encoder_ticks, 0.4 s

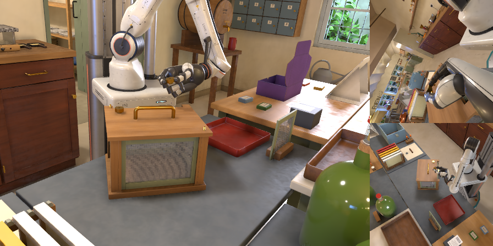R joints -49 22 132 -94 117 -135, 421 23 1024, 77 -64 2, -61 -74 -30, 9, tips 20 45 176, 22 88 177, 10 64 89, -15 61 80, -31 60 72. Torso joints 495. Base. Camera 1295 -445 1282, -79 48 -38, 49 87 8
1488,2303,3552,981,3380,511,9,20,45,176,22,88,177,10,64,89,-15,61,80,-31,60,72,495,0,0,2048

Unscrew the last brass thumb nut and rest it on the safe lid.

1490,2370,3534,995,3406,338,0,22,60,172,24,74,173,10,64,90,-15,62,79,-31,60,72,496,0,0,2048
